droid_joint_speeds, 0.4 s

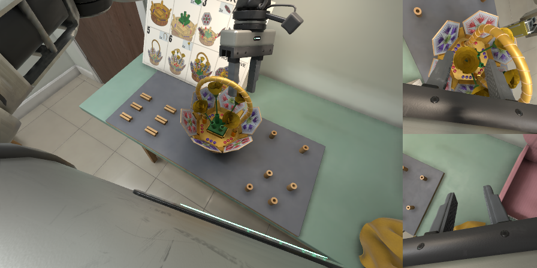R joints 84 108 -80 121 -78 58 -14, 369 -415 257, 52 24 -82, 42 -91 0, 40. L joints 90 17 -96 73 -60 92 -74, 421 29 188, -46 -16 -87, -71 65 26, 47. Torso joints 428. Base. Head 19 60. Camera 103 21 504, 47 16 -87, 32 -95 0

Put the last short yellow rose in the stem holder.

[0.00, 0.00, 0.00, 0.00, 0.00, 0.00, 0.00, 0.63, 0.29, 0.25, 0.19, 0.24, 0.18, 0.08, 0.44, 0.34, 0.000, 0.000, 0.000, 0.000, 0.00, 0.00]
